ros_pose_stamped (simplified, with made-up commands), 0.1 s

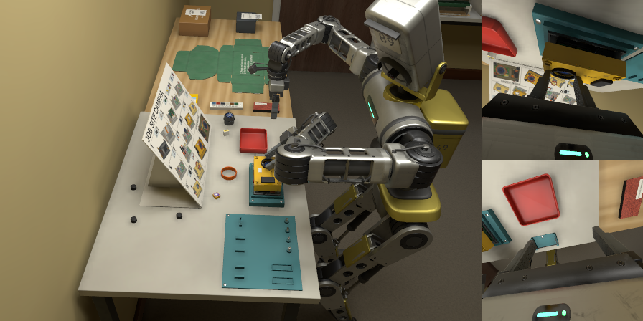R 363 -270 124, 1 0 -100, 1 -100 0, 110. L 379 -16 87, 70 1 -71, -1 100 0, 45. Base. Camera 476 947 942, 0 -75 -67, -100 -3 4
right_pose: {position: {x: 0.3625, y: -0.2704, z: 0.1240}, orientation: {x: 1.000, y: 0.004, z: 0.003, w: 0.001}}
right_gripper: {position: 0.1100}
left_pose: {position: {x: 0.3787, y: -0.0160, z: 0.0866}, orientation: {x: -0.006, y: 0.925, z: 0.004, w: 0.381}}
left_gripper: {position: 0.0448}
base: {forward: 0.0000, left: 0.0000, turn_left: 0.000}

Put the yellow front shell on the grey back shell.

left_pose: {position: {x: 0.3787, y: -0.0159, z: 0.0816}, orientation: {x: -0.006, y: 0.924, z: 0.005, w: 0.381}}
left_gripper: {position: 0.0349}
base: {forward: 0.0001, left: 0.0000, turn_left: 0.000}
